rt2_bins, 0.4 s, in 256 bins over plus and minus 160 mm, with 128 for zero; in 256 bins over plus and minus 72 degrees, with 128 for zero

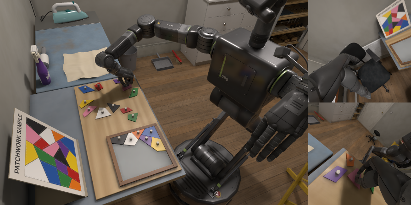R 351 -458 34, 0 0 -100, -98 18 0, 0, tips 15 37 125, 16 60 125, 6 43 71, -10 40 62, -21 39 56. L 389 280 397, 0 0 -100, -100 0 0, 96, tips 15 12 123, 21 -106 124, 4 -106 125, -13 -107 122, -28 -104 102. Camera 810 354 819, -45 -55 -71, -80 60 5

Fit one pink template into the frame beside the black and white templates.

0 135 138 149 128 128 121 255 128 128 128 128 128 128 128 128 126 128 129 126 128 129 127 128 128 128 128 128 128 0 128 128 128 128 128 128 128 128 128 128 128 128 128 128 128
